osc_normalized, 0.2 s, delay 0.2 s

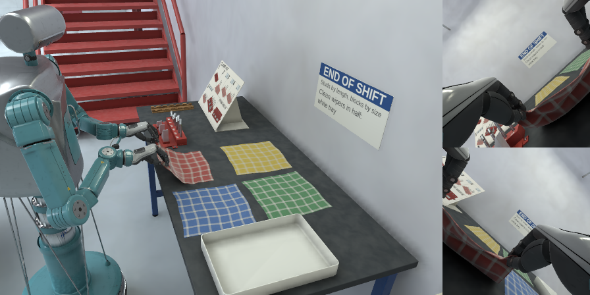R 459 -98 102, 70 0 -71, 71 0 70, 0, tips 16 39 125, 21 50 126, 4 48 126. L 458 105 102, 70 0 -71, -71 0 -70, 0, tips 16 -38 125, 24 -48 125, 4 -47 126. Base. Camera 274 -1277 834, 29 82 -49, 95 -32 2

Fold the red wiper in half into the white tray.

[0.011, -0.001, 0.017, -0.003, 0.007, 0.001, 1.00, 0.000, 0.000, 0.000, 0.000, 0.000, 0.000, 0.000, 0.000, 0.000, 0.012, 0.003, 0.015, -0.002, 0.013, 0.000, 1.00, 0.000, 0.000, 0.000, 0.000, 0.000, 0.000, 0.000, 0.000, 0.000, 0.000, 0.000, 0.000]
